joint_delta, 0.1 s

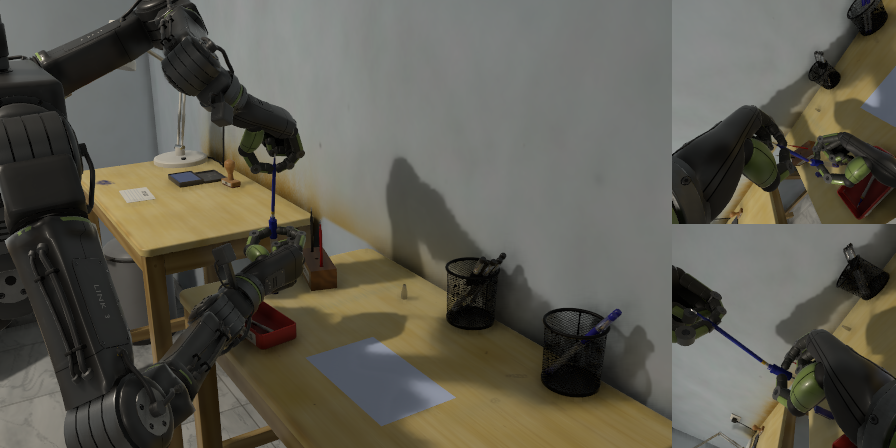R joints 3 39 -47 117 80 24 45, 414 -47 160, 31 91 28, 94 -33 1, 2, tips 18 33 107, 19 55 108, 6 45 63, -10 43 56, -22 42 51. L joints 114 -3 -95 105 70 -99 90, 406 -80 267, 16 29 -94, -98 18 -10, 0, tips 17 -36 106, 19 -53 108, 6 -45 65, -10 -42 58, -22 -41 52. Torso joints 362. Base. Camera -32 -1092 564, 45 83 -33, 88 -48 -2

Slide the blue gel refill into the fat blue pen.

R501500500499499500501498t499507497i501491494m500500500r500500500l500500500 L479572522558480538533500t500497499i501504498m500500500r500500500l500500500 B500500500
